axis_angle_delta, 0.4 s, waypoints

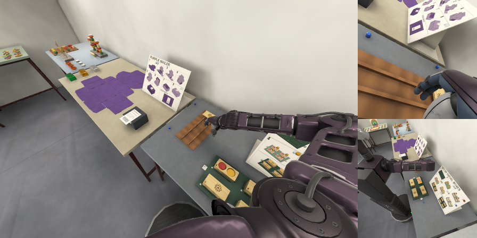R 438 -325 101, 0 0 -100, 100 2 0, 66, tips 13 0 105, 20 78 105, 6 78 105, -8 34 55, -18 32 50. Base. Camera 124 -29 646, 62 -22 -75, -33 -94 0

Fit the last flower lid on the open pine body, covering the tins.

position: 5.4 -4.3 0.0; rotation: -0.01 0.00 -1.00 28.7; gripper: 6.5; index: 0.0 0.0 0.0; middle: -0.1 0.0 0.0; ring: 0.0 0.0 -0.1; little: 0.0 0.0 -0.1
base: 0.0 0.0 0.1
